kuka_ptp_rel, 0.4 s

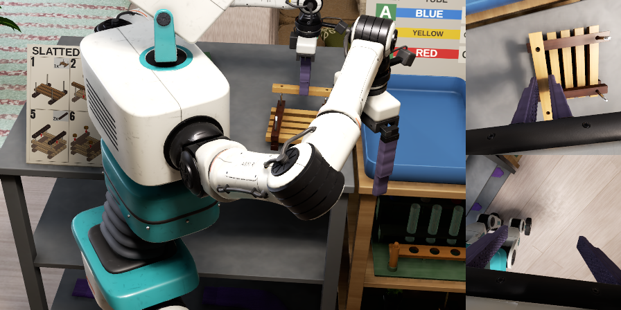R joints 0 118 35 118 -48 103 -138, 294 -329 1186, 0 0 -100, 0 -100 0, 128. L joints 87 40 -89 71 -91 88 -4, 566 282 929, 0 0 -100, -58 -81 0, 19. Torso joints 384. Base. Camera -392 -1202 2033, 36 71 -60, 89 -45 0

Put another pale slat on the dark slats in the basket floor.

L: PTP_REL {A1 -0.89, A2 -0.04, A3 -0.20, A4 -0.09, A5 -0.40, A6 -0.95, A7 -0.02}
L: GRIP(0.0)
